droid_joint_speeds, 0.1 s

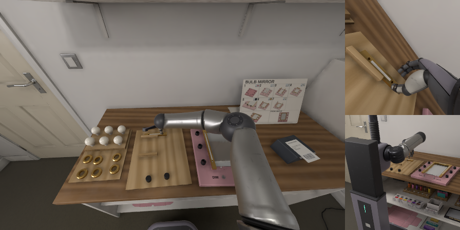R joints 104 14 60 84 -114 -54 84, 589 39 55, 0 0 -100, 100 1 0, 31, tips 13 18 105, 20 61 105, 5 61 105, -8 34 55. Torso joints 701. Base. Head -3 43. Camera 134 -5 599, 73 -4 -68, -5 -100 0

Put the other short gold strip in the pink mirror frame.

[-0.06, -0.09, -0.03, -0.10, -0.02, 0.03, 0.04, 0.62, 0.000, 0.000, 0.000, 0.000, 0.000, 0.000, 0.000, 0.000, 0.000, 0.000, 0.000, 0.000, 0.000, 0.000, 0.000, 0.00, 0.00, 0.00]
